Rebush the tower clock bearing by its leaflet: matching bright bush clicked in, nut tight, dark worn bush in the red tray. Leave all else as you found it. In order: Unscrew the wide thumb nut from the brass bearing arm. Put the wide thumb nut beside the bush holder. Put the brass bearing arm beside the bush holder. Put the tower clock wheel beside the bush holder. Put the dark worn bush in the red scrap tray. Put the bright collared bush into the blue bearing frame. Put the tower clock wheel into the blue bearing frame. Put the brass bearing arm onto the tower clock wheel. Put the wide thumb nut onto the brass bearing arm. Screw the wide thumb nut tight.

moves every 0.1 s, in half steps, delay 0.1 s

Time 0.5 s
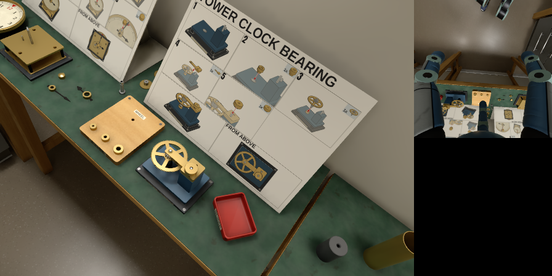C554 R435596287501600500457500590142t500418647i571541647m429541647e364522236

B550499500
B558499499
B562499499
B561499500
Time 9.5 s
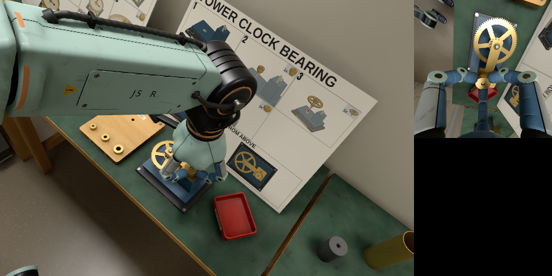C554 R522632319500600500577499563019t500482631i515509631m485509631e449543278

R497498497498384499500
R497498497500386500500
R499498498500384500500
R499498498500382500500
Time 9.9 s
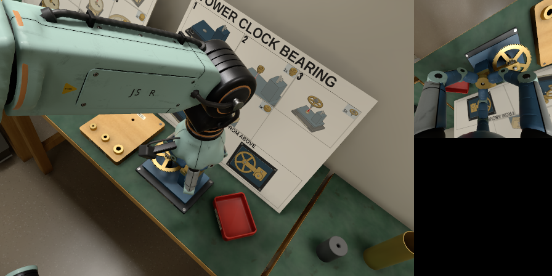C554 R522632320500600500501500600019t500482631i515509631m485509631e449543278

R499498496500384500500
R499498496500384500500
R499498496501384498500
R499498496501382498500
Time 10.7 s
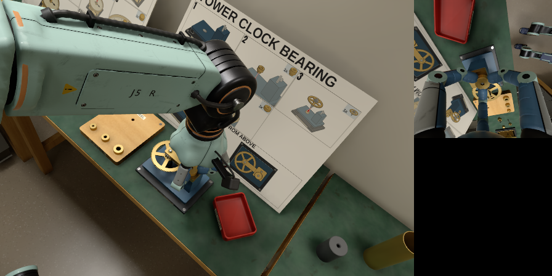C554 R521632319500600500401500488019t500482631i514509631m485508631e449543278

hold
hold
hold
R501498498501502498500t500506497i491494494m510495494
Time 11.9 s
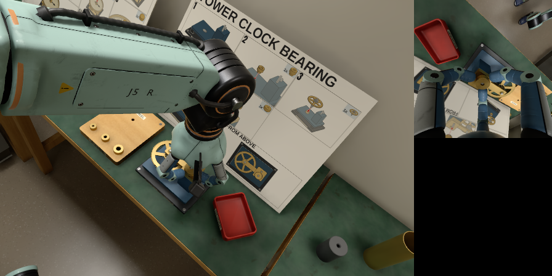C554 R521632319501600500423501564028t500477631i518510632m481511632e449542278

R500500500502616501500
R500500500502620501500
R500500500499618502500
R500500500499618502500
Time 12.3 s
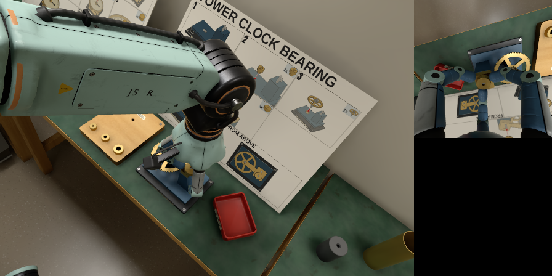C554 R521631319501600500501500600027t500478631i518511632m481511632e448542278

R500500500500618500500
R500500500500620500500
R500500500500620500500
R500500500500618500500
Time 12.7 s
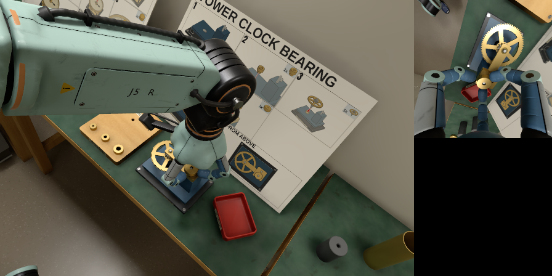C554 R521632319500600500578500562028t500478631i519511632m481511632e449543278

R500500500500618500500i499500499
R501500498502618501500
R501500498501618498500
R500500500500620500500
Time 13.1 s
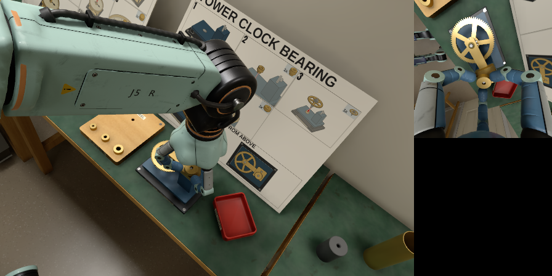C554 R521632319500600500597500477028t500478631i519511632m481511632e449543278

R500500500500616500500i499500499
R501500498500616500500
R500500500500616500500i499500500
R499500502500598500500
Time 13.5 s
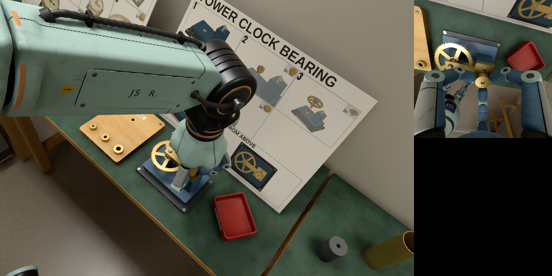C554 R521632319500600500544500410027t500478631i518511631m481511632e449543278

R500500500500576500500i500500501
R500500500500544500500i501501500
Rt500499501i502501501m499500501
hold
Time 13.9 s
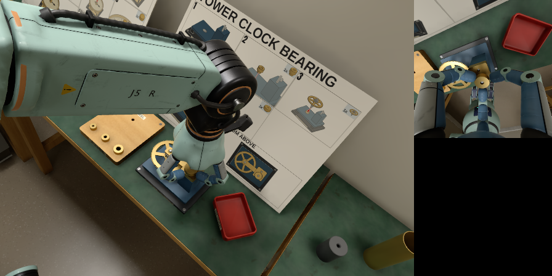C554 R521632319500600500499500400028t500478631i518511632m481511632e449543278

hold
R500500500500496500500t500505501i497497501m504498501
R500500500500494500500m504498500
R500500500500494500500i496497500m505498500
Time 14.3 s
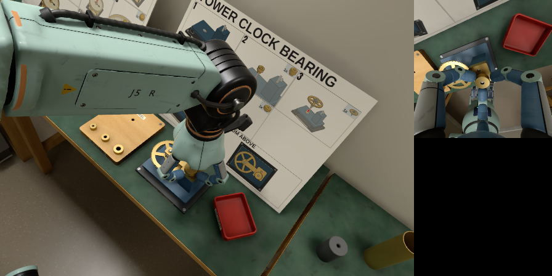C554 R521632319500600500501500400026t500479633i518510633m482510633e449543278

R501500498500488500500t500498500i499500500m505498500
R501500498500466500500t500500499i498499499m501500499
R500500500500440500500t500505497i493496496m506497496
R500500500501414498500t500510494i489493492m510495492
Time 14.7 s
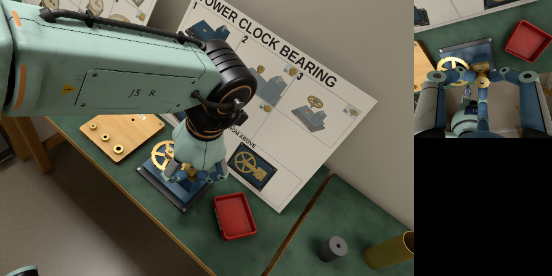C554 R521632319500600500520500402023t500479633i517510633m484509633e449543278

R500500500500392500500i489492492m511494493
R498498499500384500500t500510495i488492492m511493492
R498498499500384500500t500510494i487491490m512493491
R498498499500384500500
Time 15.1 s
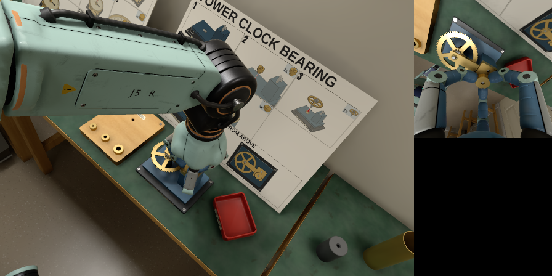C554 R522632319500600500584500446020t500481632i515510632m486508632e449543278

R498498499500382500500i487490490
R498498499500382500500
R498498499500384500500
R496498499500384500500
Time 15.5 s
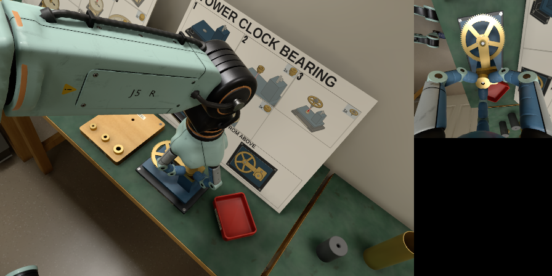C554 R522632319500600500595500531019t500482632i515510632m486508632e449543278

R497498497500380500500
R497498497498380499500
R497498497498382499500
R497498497500382500500
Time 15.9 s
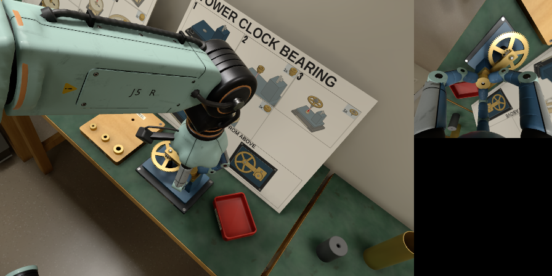C554 R522632319500600500535500594019t500482631i515510632m485509632e449543278

R497498497500384500500
R497498495500382500500
R499498496500380500500
R499498496500382500500
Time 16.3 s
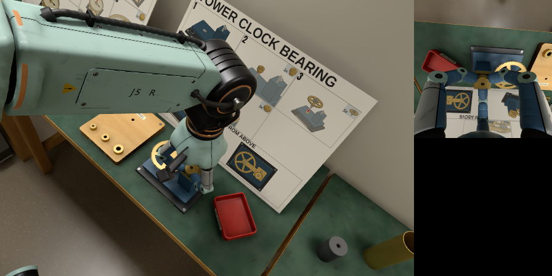C554 R521632319500600500449500586019t500482631i514510632m485509632e449543278

R499498496501382498500t500508495i489489490m513492490
R499498496501382498500
R499498496500384500500
R501498496500404500500
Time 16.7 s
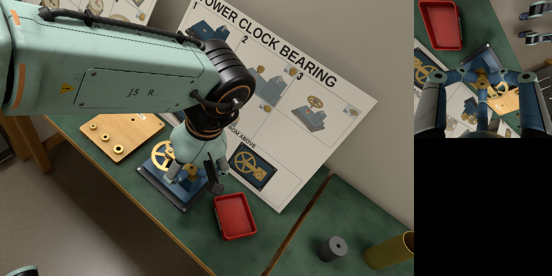C554 R521632319500600500401500514019t500481632i514509632m485508632e449543278

R501498496500428500500
R501496496500460500500
R501498498500486500500t500510495i490490492m513493491
hold
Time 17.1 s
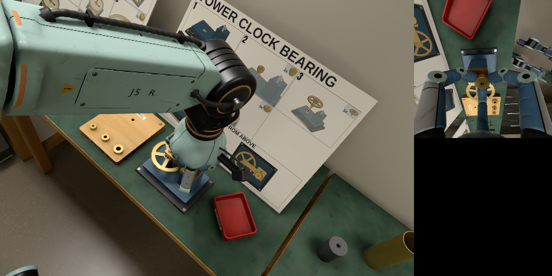C554 R521632319500600500405500470019t500481632i514509632m485507631e449543278

hold
R501498496500504500500t500505497i494495496m507496496
R501498496500510500500t500500499i499500500m500499500
R501498496500534500500t500498500i501501500m498501500
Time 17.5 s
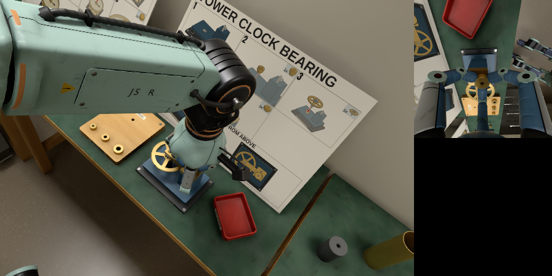C554 R521632319500600500404500470020t500480632i515508632m485508632e449543278

R502498499500562500500t500496500i503502500m497502500
R502500499500590500500i503502499m498501499
R500500500500610500500
R500500500500616500500t500500499
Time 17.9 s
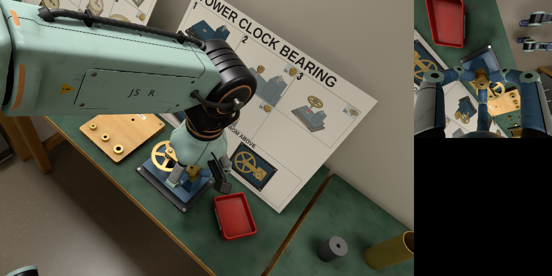C554 R521631319500600500403500523028t500476632i517510632m481510632e449543278

R500500500500618500500t500501500
R500500500500618500500
R500500500500618500500
R500500500500618500500m500499499
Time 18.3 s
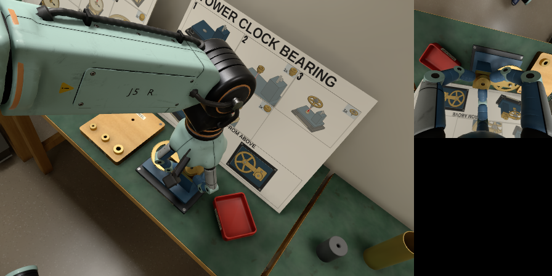C554 R521631319501600500457500590028t500477632i518511632m481510632e449542278

R500500500502618501500
R500500500502618501500
R501500498499618502500
R500500500499618502500
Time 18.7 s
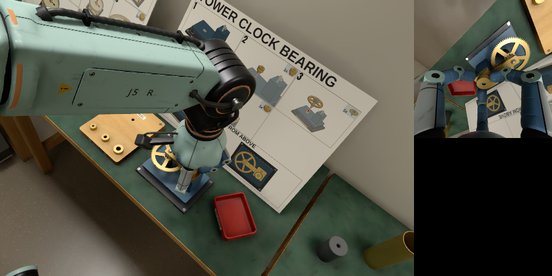C554 R521631319501600500543500590028t500477632i518511632m481509631e448542278

R500500500500618500500m500500501
R500500500500620500500
R500500500500618500500
R500500500500616500500
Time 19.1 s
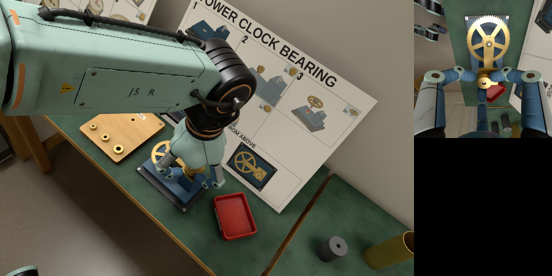C554 R521631319500600500597500522028t500477632i519511632m481509632e449543278

R500500500500618500500
R500500500500618500500
R500500500501620498500
R500500500501618498500
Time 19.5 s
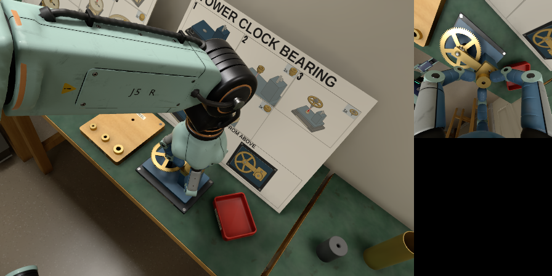C554 R521631319500600500578500438028t500477632i519511632m481509632e449543278

R500500500500614500500i501500500m500501500
R500500500500596500500m499502500
R500500500500576500500
R500500500500542500500i501501501
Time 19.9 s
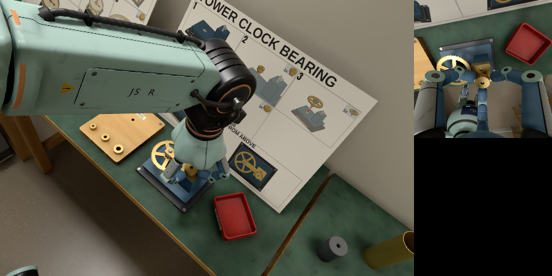C554 R521631319500600500512500401029t500477632i519511632m480510632e449543278

R500500500500516500500m500501501
hold
hold
R500500500500496500500t500505500i496497500m504498500
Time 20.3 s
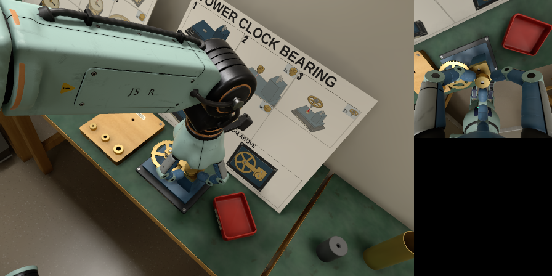C554 R521631319500600500499500400030t500477632i520512633m480512633e449543278

R500500500500494500500m505497500
R500500500500492500500i496497500
R501500498500488500500t500498500i499500500m505497500
R501500498500468500500t500500499i499499499m501499499
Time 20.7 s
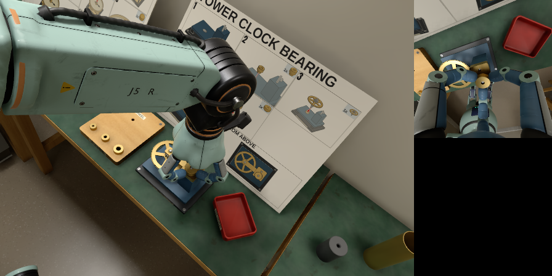C554 R521631319500600500504500400023t500480633i517510633m484509633e449543278

R500500500500440500500t500504497i494496496m506497496
R500500500500412500500t500510495i489493492m510495492
R500500500500394500500t500511494i486491490m513493490
R500498500500384500500
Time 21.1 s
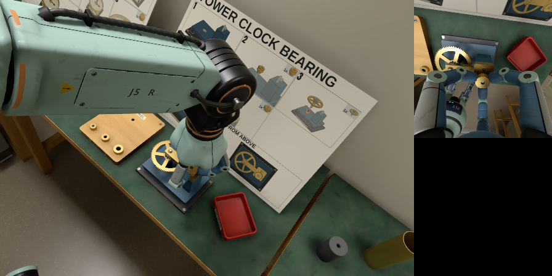C554 R521631319500600500554500416020t500481632i516510632m485508632e449543278

R498498499500382500500
R498498499500384500500i488491491
R498498499500384500500
R498498499500382500500
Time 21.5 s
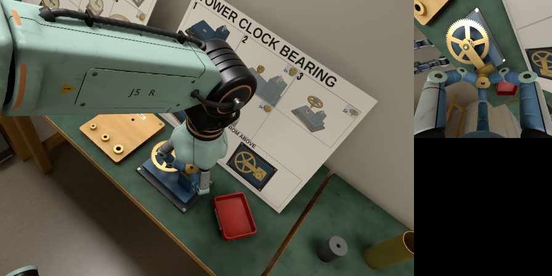C554 R522631319500600500599500488019t500482631i515510632m486508631e449543278

R498498499500382500500
R496498499500382500500
R497498497500382500500
R497498497500382500500
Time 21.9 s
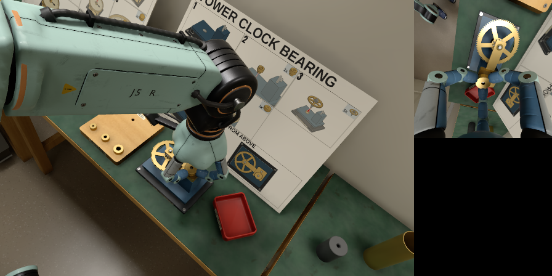C554 R522631319500600500572500569019t500482631i515510632m485508632e449543278

R497498497498382499500
R497498497498380499500
R497498497500382500500
R497498497500384500500
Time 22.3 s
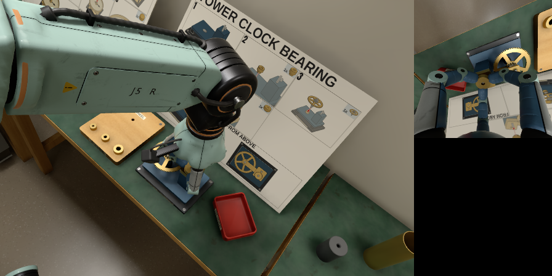C554 R522631319500600500490500600019t500482631i515510632m485508632e449543278

R499498496500382500500i489489491m514493491
R499498496500382500500
R499498496501382498500
R499498496501380498500
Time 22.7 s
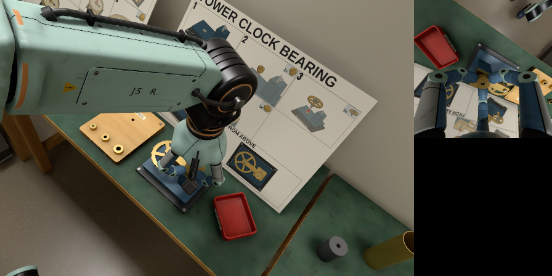C554 R521631319500600500417500556019t500482631i515510631m485508632e449543278

R499498496500384500500
R499498496500404500500
R501498496500428500500
R501498496500458500500
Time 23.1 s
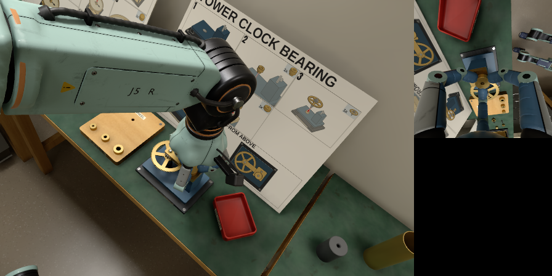C554 R521631319500600500402500481019t500481632i515509631m485508632e449543278

hold
hold
hold
R500500500500500500500
hold
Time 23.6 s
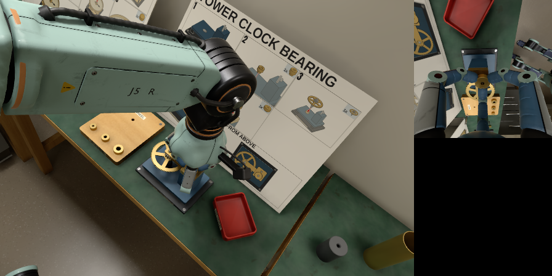C554 R521631319500600500405500468019t500481632i515509631m485508632e449543278

hold
hold
R501498496500504500500t500506497i493494495m508496495
R501498496500510500500t500501499i499499499m502499499
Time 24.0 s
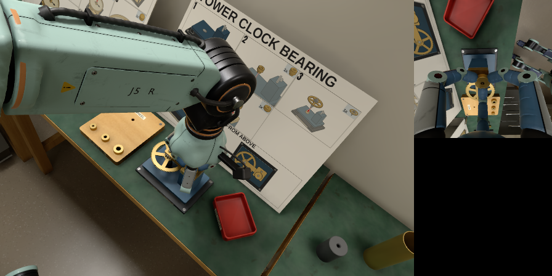C554 R521631319500600500405500469019t500481632i515509631m485508632e449543278

R501498496500534500500t500498500i501501500m499501500
R501500496500562500500t500496500i503502500m497502500
R501500498500588500500
R500500500500608500500
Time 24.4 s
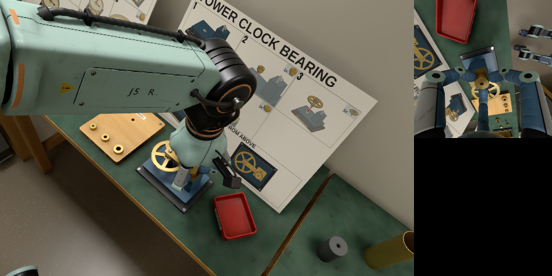C554 R521631319500600500400500501026t500478632i517510632m483511632e449543278

R500500500500618500500
R500500500500618500500m500499499
R500500500500618500500t500501500
R500500500500618500500m500498499
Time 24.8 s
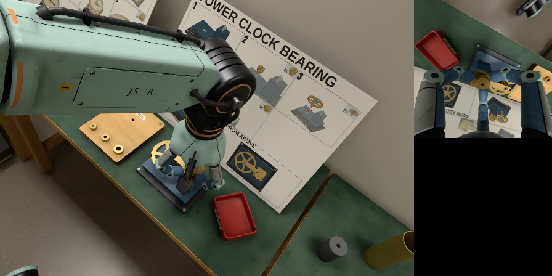C554 R521631319500600500437500578028t500477632i518511632m481511632e449542278

R500500500500618500500
R500500500502620501500
R500500500502620501500m501499499
R501500498500618500500
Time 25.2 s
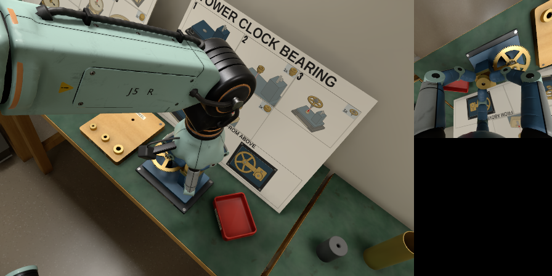C554 R521631319501600500521500598027t500478632i518511632m481510632e448542278

R500500500500616500500m501500500
R500500500500618500500
R500500500502618501500
R500500500502620501500
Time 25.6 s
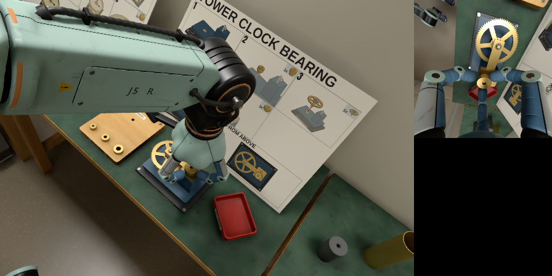C554 R521631319501600500589500546027t500478632i519511632m482510631e448542278

R501500498500618500500
R500500500499616502500
R498500499500618500500
R500500500500618500500
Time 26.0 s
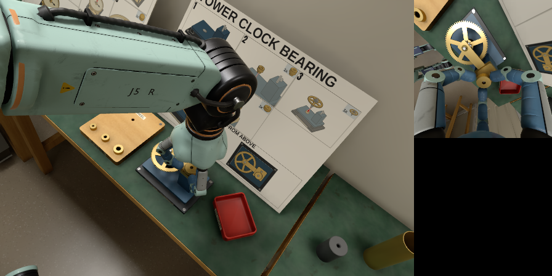C554 R521631319500600500591500460027t500478632i519511632m482510631e449543278

R500500500500618500500
R500500500500614500500
R500500500501598498500
R500500500501576498500t500499500i501500500m498502501
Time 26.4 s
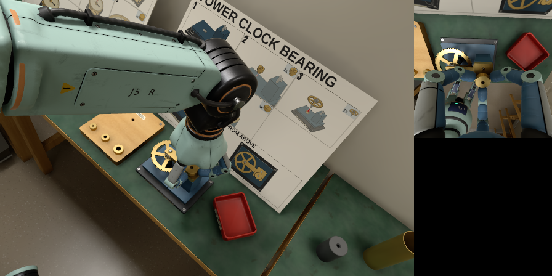C554 R521631319500600500528500404027t500478632i519511632m482510631e449543278

R500500500500542500500
Ri501501501
Rt500500501
hold
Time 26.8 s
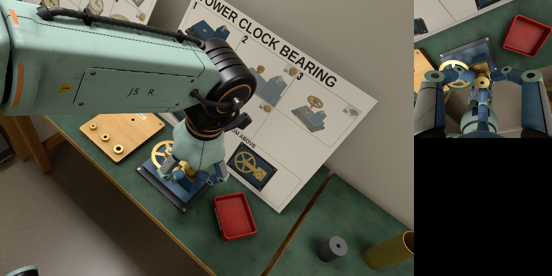C554 R521631319500600500502500400030t500477632i520512633m480511632e449542278

Rt500505500i496498500m504498500
R500500500500498500500
R500500500500494500500t500502500i496497500m504498500
R500500500500492500500t500499500i498499500m504498500
R499500498500488500500i500500499m504498500
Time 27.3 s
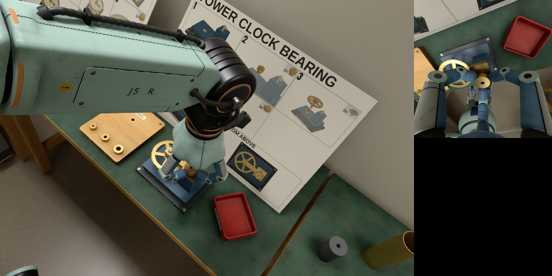C554 R521631319500600500505500400024t500479633i517510633m484509632e449542278

R498500499500468500500t500501499i499499499m501500500
R500500500500442500500t500506497i493496496m505497496
R500500500500414500500t500510495i488492492m509495493
R500500500500394500500t500511494i485490489m512493490
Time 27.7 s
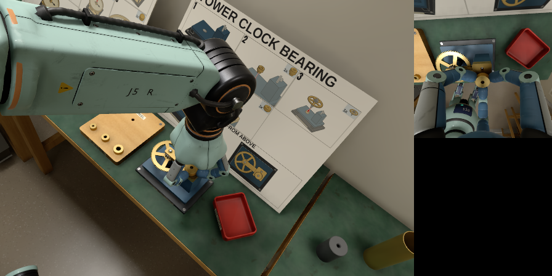C554 R521631319500600500537500407021t500480632i516510633m486508632e448542278

R500498500500384500500t500509495i488491491m510494493
R498498499500382500500t500509495i487490490m512494492
R498498499500384500500
R498498499500380500500i487489490
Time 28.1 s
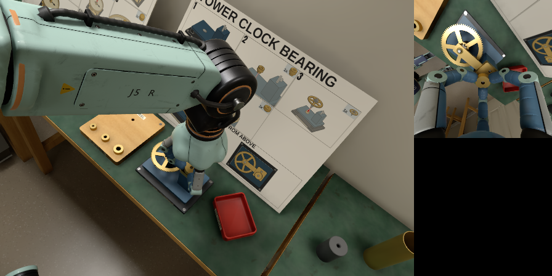C554 R522631319501600500595500468019t500481632i515511632m486508631e449542278

R496496499500382500500
R496496499500384500500
R496498499500384500500
R496496499498384499500
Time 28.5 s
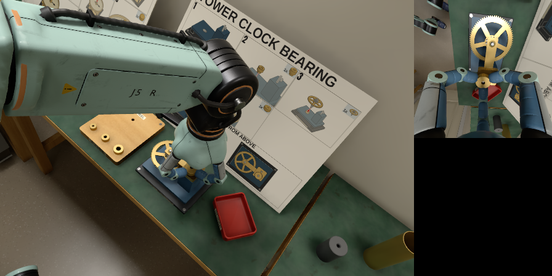C554 R522631319500600500585500553019t500482632i515511632m486509632e449543278

R494496498498382499500
R495496497500382500500
R497496497500384500500
R497496497500384500500
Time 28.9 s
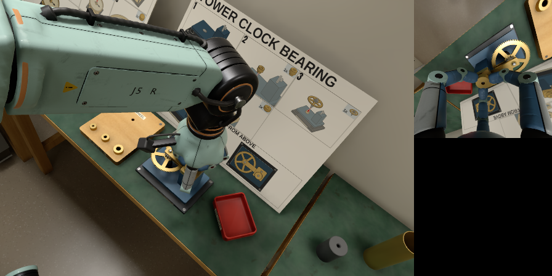C554 R522631319500600500513500599019t500482632i515511632m485509632e449543278

R497496495501382498500
R497496495501382498500
R497496495500384500500i489488490m514493490
R497496495500382500500
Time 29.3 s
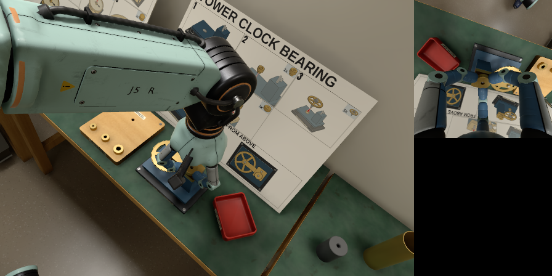C554 R521631320500600500431500573019t500481632i514510632m485508632e449542278

R499498496500382500500
R499498496500388500500
R501498496500404500500
R501498496501424498500i489490491m513494492
